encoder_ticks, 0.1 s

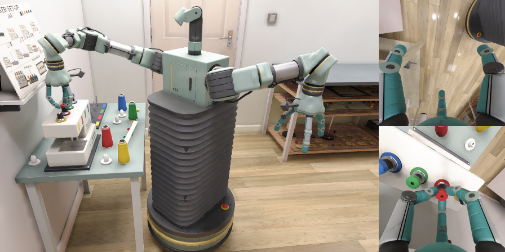R joints 115 35 -106 78 147 -113 32, 563 -238 254, 0 0 -100, 68 73 0, 19, tips 0 -18 146, 15 8 146, -15 9 147. L joints 107 24 65 110 24 127 86, 163 587 277, 0 0 -100, 0 -100 0, 142, tips 0 82 147, 71 -41 147, -71 -41 147. Torso joints 238. Base. Camera 989 814 698, -67 -58 -46, -66 75 3
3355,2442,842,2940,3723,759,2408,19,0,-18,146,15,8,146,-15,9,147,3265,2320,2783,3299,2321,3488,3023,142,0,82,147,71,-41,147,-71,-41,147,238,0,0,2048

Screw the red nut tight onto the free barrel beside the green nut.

3412,2424,735,2940,3747,840,2743,4,0,-7,141,-1,1,138,1,-1,138,3265,2320,2783,3299,2321,3488,3023,142,0,82,147,71,-41,147,-71,-41,147,238,0,0,2048
